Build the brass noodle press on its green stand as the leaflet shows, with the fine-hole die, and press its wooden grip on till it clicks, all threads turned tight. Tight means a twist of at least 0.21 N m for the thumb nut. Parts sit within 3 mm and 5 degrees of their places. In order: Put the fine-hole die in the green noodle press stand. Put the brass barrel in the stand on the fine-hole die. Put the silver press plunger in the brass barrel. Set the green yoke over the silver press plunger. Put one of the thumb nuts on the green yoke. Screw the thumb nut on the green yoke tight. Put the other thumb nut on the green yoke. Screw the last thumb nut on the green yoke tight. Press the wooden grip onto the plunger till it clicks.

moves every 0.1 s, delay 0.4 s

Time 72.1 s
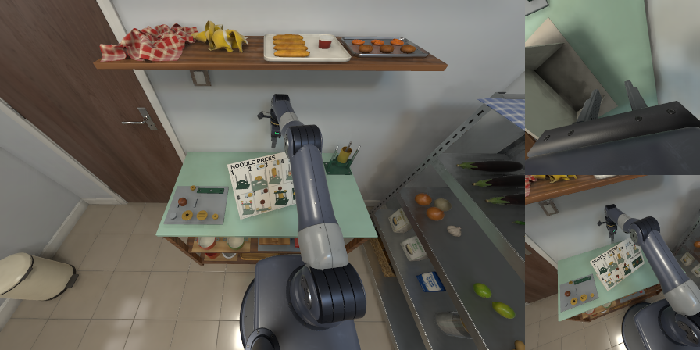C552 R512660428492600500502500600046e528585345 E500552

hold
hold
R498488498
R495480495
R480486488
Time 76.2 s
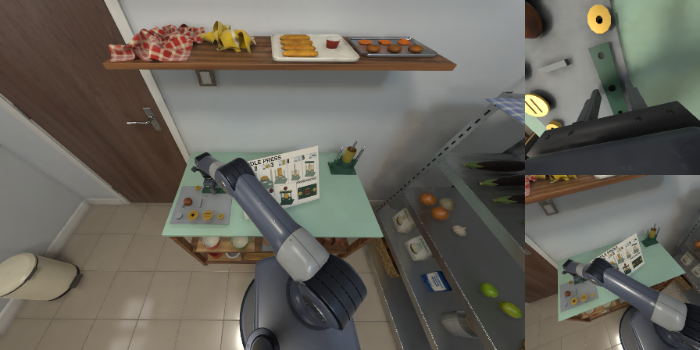C552 R431708387500600500502500600046e477605330 E500552

hold
R501499499500501500460
R501499499500501500460
R501499499500500500460
R501499500500500500466
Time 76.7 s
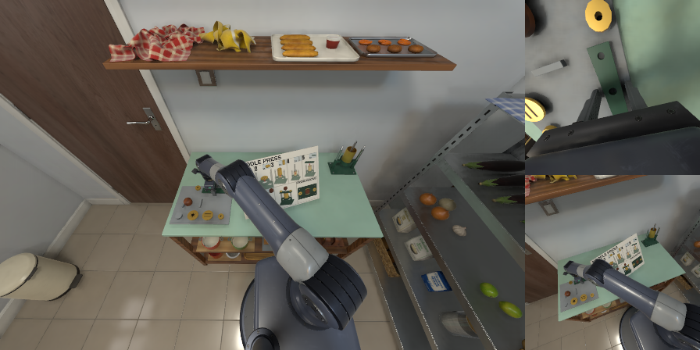C552 R431710386500600500502500600046e477607330 E500552

hold
hold
hold
hold
R501487499
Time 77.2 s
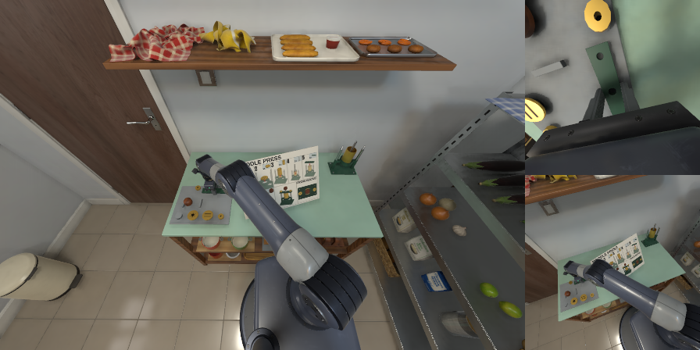C552 R431710387500600500502500600032e477607330 E500552

R501474499
R500458499
R500449499
R501444499
R504444500
R511447504
R520451509
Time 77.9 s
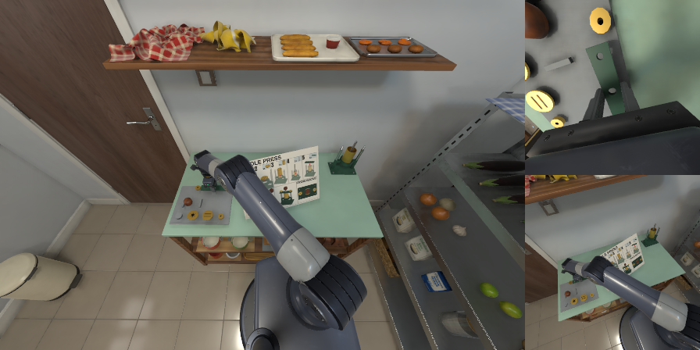C552 R432701386500600500502500600032e478599329 E500552

R532462514
R542473518
R548484520
R549490521500499500500
R551493522
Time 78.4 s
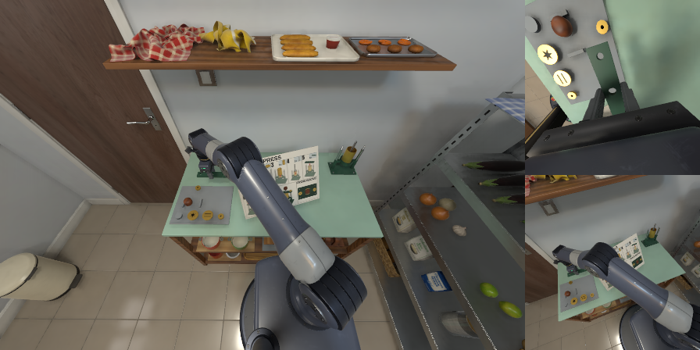C552 R436673389500600500502500600032e483581327 E500552

R551493523
R551493522
R550493522
R550493522
R549493522
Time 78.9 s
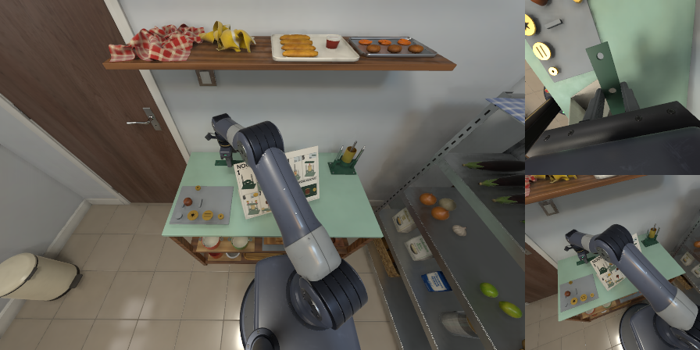C552 R460665400500600500502500600032e497572331 E500552

R550493522
R550493521
R550493521
R549493522
R544494519
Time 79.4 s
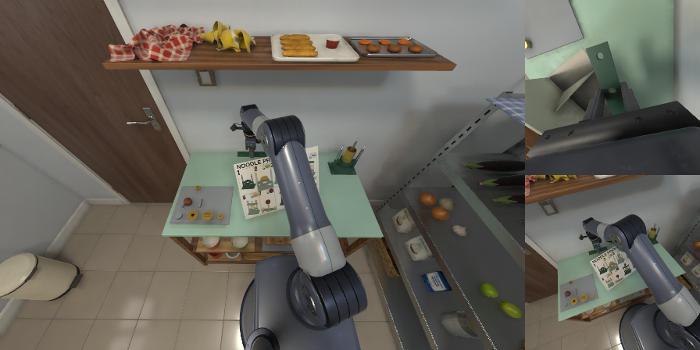C552 R487662412500600500502500600032e511572337 E500552

R537494516
R526495511
R517497507
R511498504
R507498502
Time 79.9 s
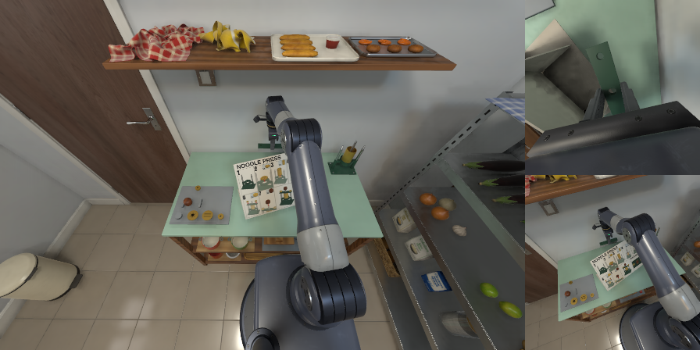C552 R513659424500600499502501600032e524578342 E500552

R504498500
hold
hold
hold
hold
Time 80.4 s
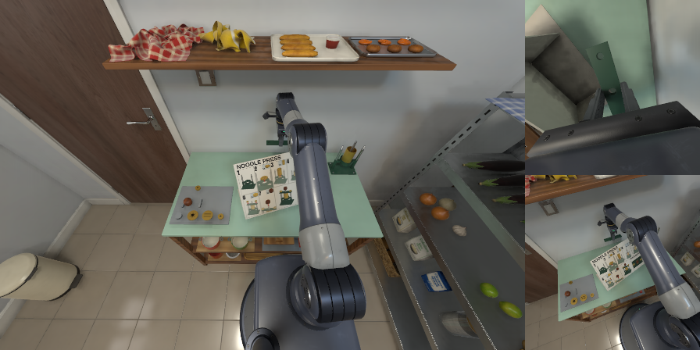C552 R522658428500600500502500600032e528583345 E500552

hold
B500494500
B501483500
B501471500
B502460501
B502451501
B502444501
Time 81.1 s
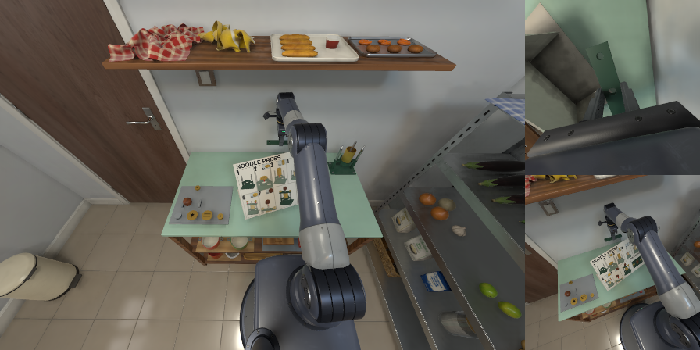C552 R523658428500600500502500600032e528583345 E500552

B502438500
B503435501
B503435501
B502437501
B502441500
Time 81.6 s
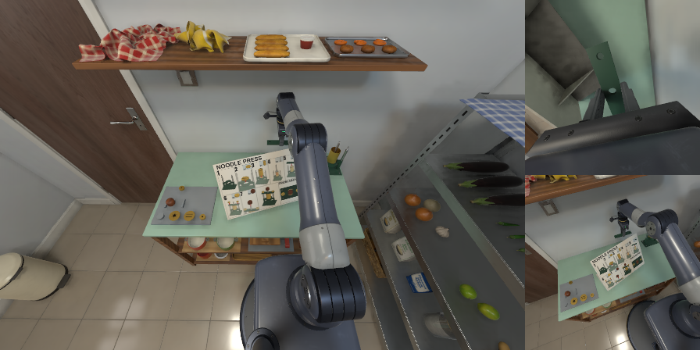C552 R523658428500600500502500600032e526583345 E500552

B502448500
B502456501
B501467501
B501478500
B501489500
